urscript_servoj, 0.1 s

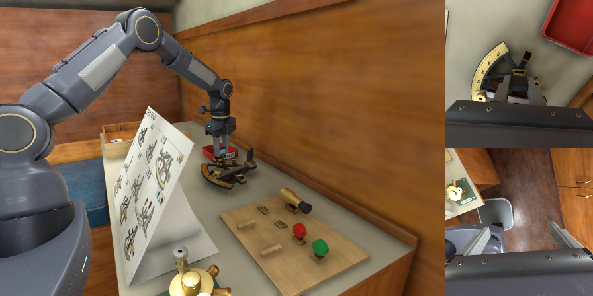R joints 12 -12 5 94 -19 95 -10, 300 -352 395, 0 0 -100, 0 -100 0, 110. L joints 19 46 -23 66 0 59 91, 511 505 83, -1 0 -100, 82 57 -1, 31. Torso joints 583. Base. Camera 365 -324 406, 17 92 -34, 98 -19 -3
servoj([0.2109, -0.2090, 0.0839, 1.6346, -0.3304, 1.6631, -0.1684]) # right
rq_move(0) # right
servoj([0.3278, 0.7972, -0.4064, 1.1591, -0.0055, 1.0309, 1.5891]) # left
rq_move(183) # left
set_torso([0.583])
set_base([0.000, 0.000, 0.0000])

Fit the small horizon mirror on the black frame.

servoj([0.3307, 0.7982, -0.4091, 1.1623, -0.0020, 1.0208, 1.5961]) # left
rq_move(254) # left
